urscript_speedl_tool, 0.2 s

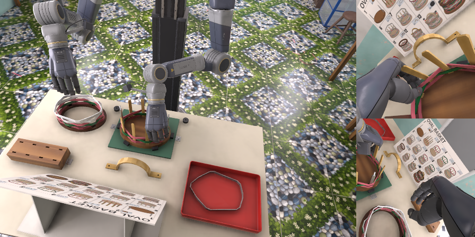R -309 595 605, 0 100 0, 34 0 -94, 17, tips 15 31 124, 21 63 126, 4 63 125, -13 63 121, -28 66 109. L -32 747 517, 13 99 -6, 5 5 100, 1, tips 15 -38 124, 20 -54 125, 5 -53 125, -13 -49 121, -28 -51 110. Base. Camera 813, 6 77 63, 100 -7 0

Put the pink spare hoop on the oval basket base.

speedl(in_tool([0.000, 0.000, 0.000, 0.00, 0.00, 0.00]), a=5) # right
rq_move(210) # right
set_thumb([0.000, 0.000, 0.000]) # right
set_index([0.000, 0.000, 0.000]) # right
set_middle([0.000, 0.000, 0.000]) # right
set_ring([0.000, 0.000, 0.000]) # right
set_little([0.000, 0.000, 0.000]) # right
speedl(in_tool([0.000, 0.000, 0.000, 0.00, 0.00, 0.00]), a=5) # left
rq_move(237) # left
set_thumb([0.000, 0.006, 0.001]) # left
set_index([0.000, -0.014, 0.000]) # left
set_middle([0.000, -0.011, 0.001]) # left
set_ring([0.000, -0.011, 0.000]) # left
set_little([0.000, -0.011, 0.000]) # left
set_base([0.000, 0.000, 0.00])
